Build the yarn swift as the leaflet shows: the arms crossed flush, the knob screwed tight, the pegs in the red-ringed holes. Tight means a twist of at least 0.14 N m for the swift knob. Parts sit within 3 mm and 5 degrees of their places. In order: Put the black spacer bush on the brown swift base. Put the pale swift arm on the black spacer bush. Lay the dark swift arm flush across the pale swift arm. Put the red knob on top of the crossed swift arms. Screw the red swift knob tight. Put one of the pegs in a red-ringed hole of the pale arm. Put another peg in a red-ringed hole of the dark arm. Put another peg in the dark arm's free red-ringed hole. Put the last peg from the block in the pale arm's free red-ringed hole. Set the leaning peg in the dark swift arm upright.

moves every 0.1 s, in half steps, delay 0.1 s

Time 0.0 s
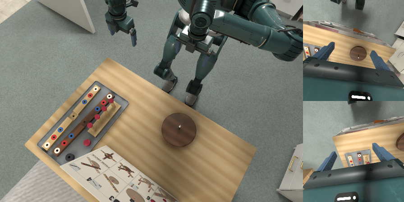C566 R465677402500600501584500446110e436644468 L536666369500600499584500446110e608629354

hold
B500500502
B500499508
B500497517
B500496527
B501495535
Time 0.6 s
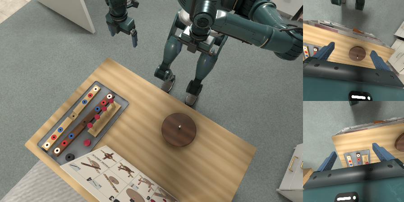C566 R467677400500600501585500448110e436644465 L538666369500600499586500448110e610629355

B501495542
B501494549
B500492557
B500491563
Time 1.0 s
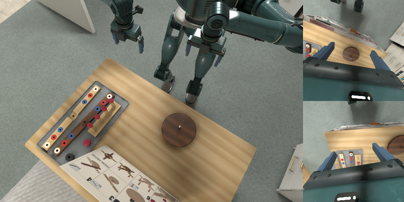C566 R474677390500600501591500459110e435644450 L548666367500600499591500459110e622629363

B501491568
B502490572
B501489576
B501489580
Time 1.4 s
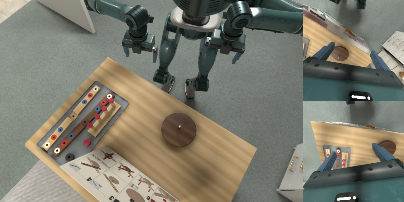C566 R488677375500600501597500478110e438644426 L566666367500600499598500478110e639629378

B501489581
B502489582
B502489584
B502489582
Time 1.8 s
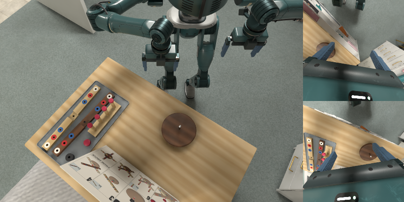C566 R509677361500600501600500502110e448644399 L586666373500600499600500503110e654629401

B501489580
B501489578
B501490575
B501491570
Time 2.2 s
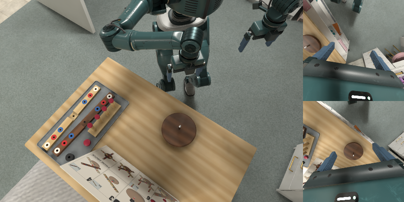C566 R532677353499600501597500526110e464644374 L604666383500600499596500527110e664629426

B501491564
B501492558
B501493552
B500494545
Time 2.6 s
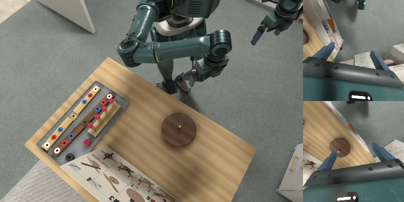C566 R552677350499600501590501544110e481644358 L617666394500600499589500545110e667629448

B500495537
B500496529
B501497520
B500498512
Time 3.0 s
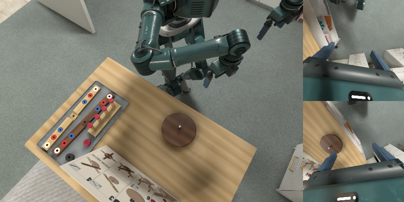C566 R564677351499600500584501555110e493644350 L623666401500600499584500555110e667629461

B501498504
B502493500
B506485499
B508477500
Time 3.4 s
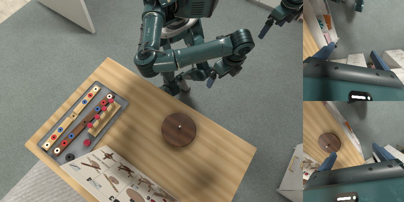C566 R566677350499600500583501556110e494644348 L624666402500600499582500557110e666629462

B510473500
B510473500
B509476501
B506483501
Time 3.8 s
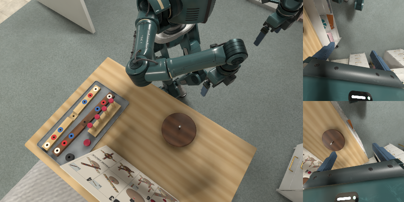C566 R559677340499600500583500556110e487644339 L617666392500600499582500557110e659629453

B503492500
hold
hold
hold
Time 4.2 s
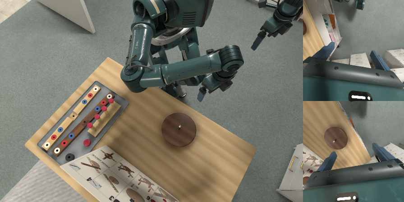C566 R556677336499600501583500556110e484644335 L614666388500600500582500557110e656629449

hold
hold
hold
R479508494502514500460e478492504
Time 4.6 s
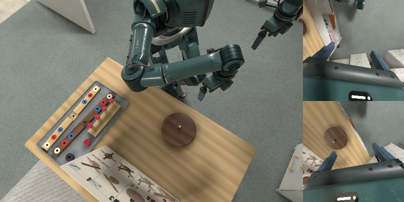C566 R556677337499600500583500556110e484644335 L614666389500600499582500557110e656629449

R456518486502530502460e452494507
R432526479504548502460e429502513
R415528474506560501462
R407528471508566501500
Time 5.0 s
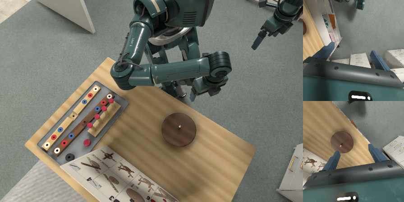C566 R548680334498600502593501538087e475644337 L614666388500600499582500557110e656629449

R402526470508568501500
R404522470508566499500
R404518470508566499500
R404516470506566499500
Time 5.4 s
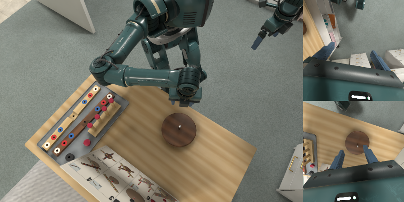C566 R525686327502600509599500483058e456648344 L614666388500600499582500557110e656630449

R404514470506566497500
R404512470506566497500
R404510468506566495500
R404510466506566495500
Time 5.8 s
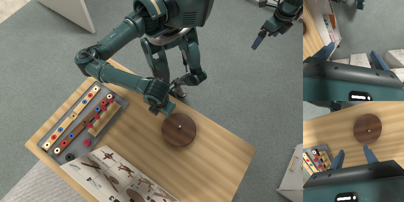C566 R504689320509599511578500437058e440651355 L614666388500600499582500557110e656630449

R404508466506566495500
R402508466504566496500
R402506466501566494500
R400506466501566494500
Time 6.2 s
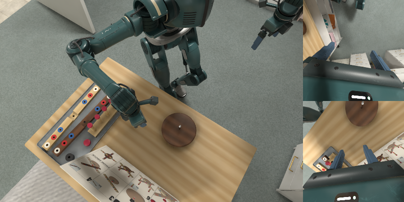C566 R483691313517598507539500408058e430652366 L614666388500600499582500557110e656630449

R402506464501566494500
R402506464501566494500
R404506464499566492500
R400506462497566492500
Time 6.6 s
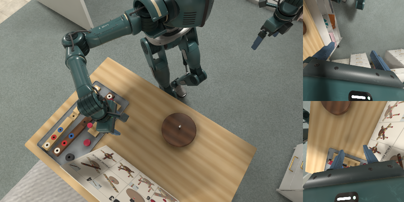C566 R461692305524597498489501401058e424652376 L614666388500600499582500557110e656630449

R400506462497566494500e490504521 Le502500500
R400506462497566494500e493506515
R400506462495566494500e495504511
R398506464496566496500
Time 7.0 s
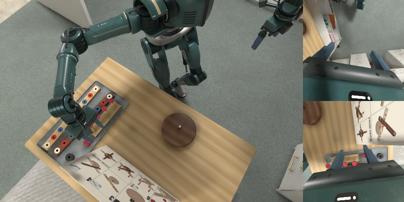C566 R440694297524596484443501418058e422653380 L614666388500600499582500557110e656629449

R398506462496566496500
R397506460494568497500
R398510462494566497500
R400524466494562499500
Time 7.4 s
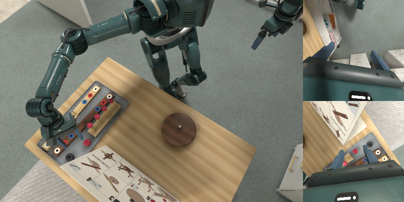C566 R417695289516594470410501456058e422652380 L614666388500600499582500557110e656630449

R410544467494558501500
R437572474496542500500
R466594485498522500500
R485604491498510502500
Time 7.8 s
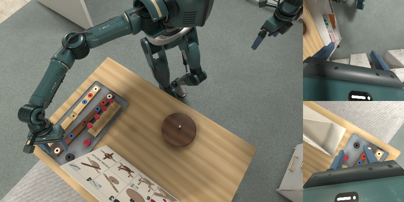C566 R401707283504593463400501491058e424652375 L614666388500600499582500557110e656630449

R498602496
R500582500
R502556500
R500528500
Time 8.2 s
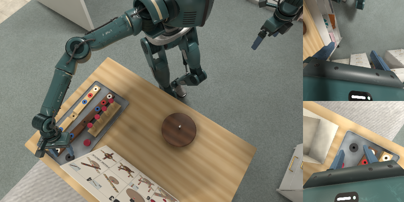C566 R399726283502593463400500493058e427654370 L614666388500600499582500557110e656630449

hold
hold
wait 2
R502512498
R503524494
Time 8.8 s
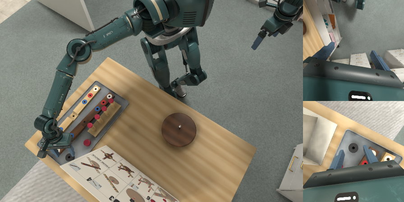C566 R399728283502593463400500493058e428654369 L614666388500600499582500557110e656630449

R503534494
R504536496
R502532496
R500524498
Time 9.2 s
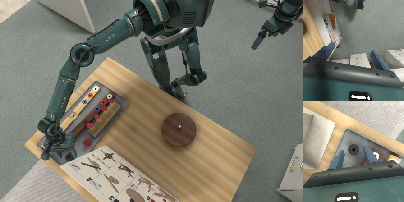C566 R400735282503593463400500493058e431656365 L614666388500600499582500557110e656630449

R500514500
hold
hold
R500500500500500500468
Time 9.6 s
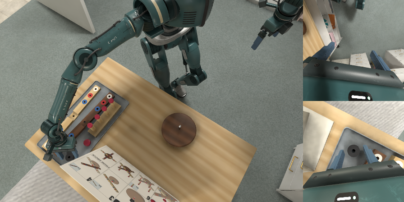C566 R400738282502593463400500493058e432658363 L614666388500600499582500557110e656630449

hold
hold
hold
hold
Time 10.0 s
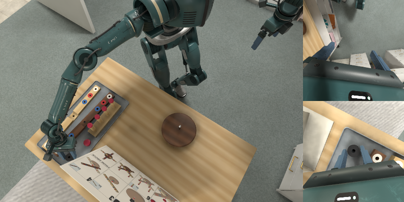C566 R400738282502593463400500493036e432658363 L614666388500600499582500557110e656630449

hold
R500498500
R500486500
R500472500
R500458502
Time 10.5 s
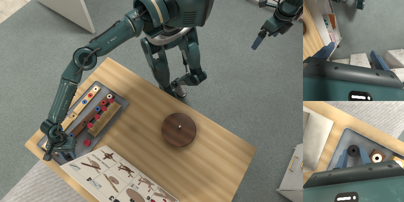C566 R400737282502593463400500493035e432657363 L614666388500600499582500557110e656630449

R500450502
R500456500
R500468500
R500484500
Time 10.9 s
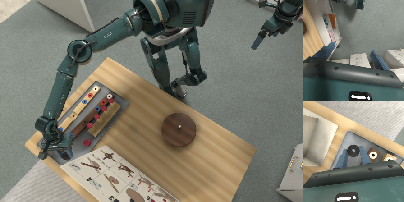C566 R400728282502593463400500493035e428655368 L614666389500600499582500557110e656630449

hold
hold
hold
R500476500
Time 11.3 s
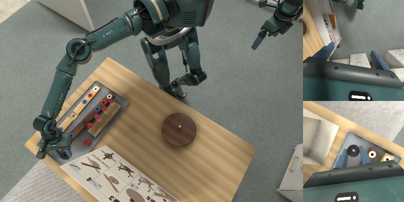C566 R400726282502593463400500493035e428654369 L614666388500600499582500557110e656630449

R500448500
R500420502e486498522
R502402502e488498519
R513398507e486496522
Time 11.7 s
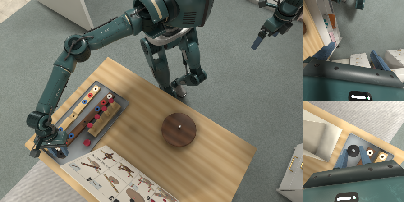C566 R400713282502593463400500493035e426653372 L614666388500600499582500557110e656630449

R531404513e483496528
R561434526500502500500e476500543
R586468533e475502551
R598494538500502498500e477500549
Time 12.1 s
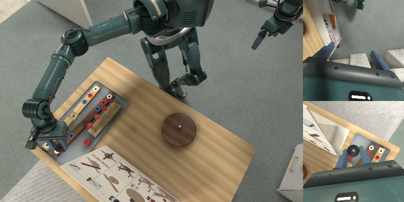C566 R410696286501593462400499494035e422653379 L614666388500600499582500557110e656630449

R603508540502502498500e482500542
R605514540502502498500e487500531
R607516539502502498500e490500523
R607516539502502498500e493498515
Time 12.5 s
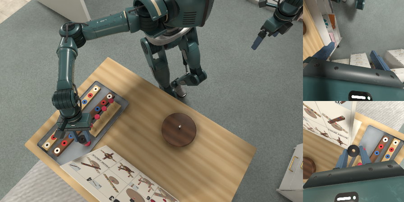C566 R431696294501592462400499496035e418653388 L614666388500600500582500557110e656630449

R603516540502502498500e496498504
R604518538502502500500e501498494
R606518535502502500500e504500483
R608516531
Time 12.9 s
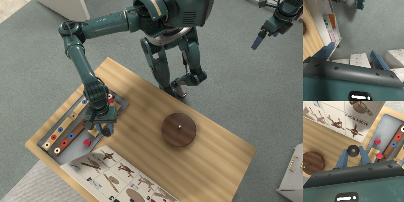C566 R454700302500593462400499498035e418653390 L614666388500600499582500557110e656630449

R606514529500502498500
R605514527500504498500
R607516525
R607516521502502500500
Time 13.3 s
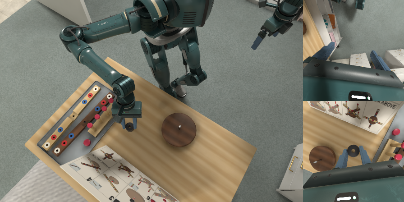C566 R476703308500593462400500500035e421652382 L614666389500600499582500557110e656630449

R606516519502502500500
R608516515500504500500
R610516511
R607518509500502498500e572508416
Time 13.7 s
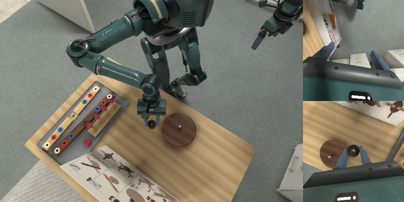C566 R500706312499593462400499503035e430653366 L614666388500600499582500557110e656630449

R607518507500502498500e580504421
R607518507500502498500
R597522506500502500500
R567530505500502500500
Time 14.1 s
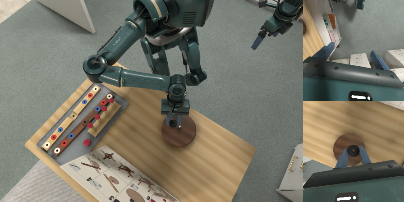C566 R520710313499593462400500504035e447655349 L614666388500600499582500557110e656630449

R534532503500502500500
R512520501
hold
R500500500
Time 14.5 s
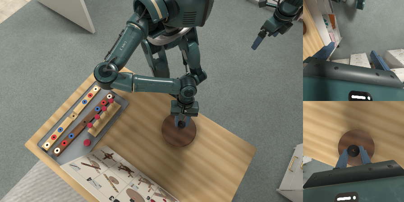C566 R530716314498593463400500505035e456657343 L614666388500600499582500557110e656630449

hold
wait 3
R496508502
R495518507
R494522505
